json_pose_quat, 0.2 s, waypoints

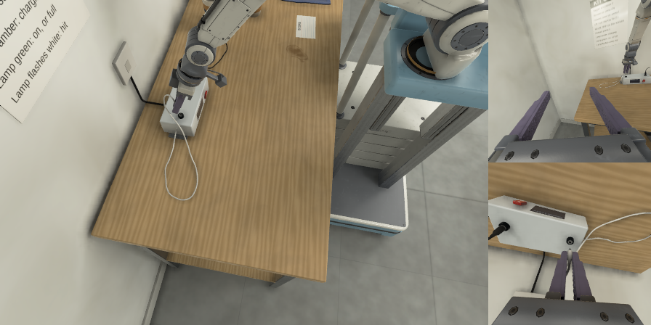R 372 -784 109, 6 -40 -92, 99 16 0, 9. L 606 -63 335, 37 -93 -7, -92 -36 -14, 80. Camera 847 -507 799, -44 -7 -90, -19 98 2
{"right": {"position": [0.372, -0.784, 0.109], "rotation": [0.156, 0.634, 0.745, -0.134], "gripper": 0.009}, "left": {"position": [0.606, -0.063, 0.335], "rotation": [0.343, 0.576, -0.451, 0.590], "gripper": 0.080}}

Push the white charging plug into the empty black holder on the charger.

{"right": {"position": [0.371, -0.782, 0.105], "gripper": 0.000}}
